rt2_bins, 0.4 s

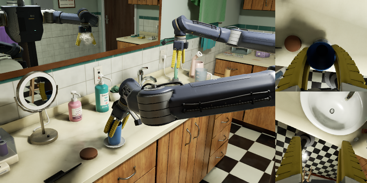R 653 -295 269, 0 0 -100, 16 -99 0, 110. L 741 235 75, 41 0 -91, 0 -100 0, 60. Camera 135 1041 668, 47 -80 -37, -86 -51 1

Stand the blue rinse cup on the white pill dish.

0 128 128 128 128 128 128 0 128 128 125 128 128 128 66
